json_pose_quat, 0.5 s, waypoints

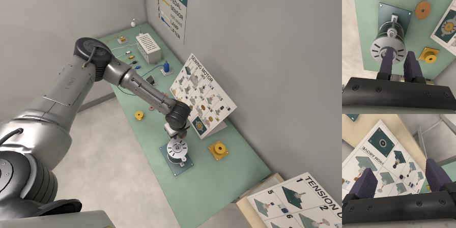R 326 -512 1109, 18 1 -98, -71 69 -13, 94. L 419 222 1057, 0 0 -100, 98 -21 0, 24. Base. Head 45 61. Camera 206 46 1731, 34 34 -88, 71 -71 0
{"right": {"position": [0.326, -0.512, 1.109], "rotation": [0.086, -0.394, 0.915, -0.033], "gripper": 0.094}, "left": {"position": [0.419, 0.222, 1.057], "rotation": [0.002, 0.779, 0.628, -0.001], "gripper": 0.024}, "base": [0.000, 0.000, 0.000], "head": [0.787, 1.066]}

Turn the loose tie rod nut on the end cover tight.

{"right": {"position": [0.326, -0.512, 1.108]}, "left": {"position": [0.403, 0.244, 1.008], "rotation": [-0.002, 0.637, 0.771, 0.004]}}
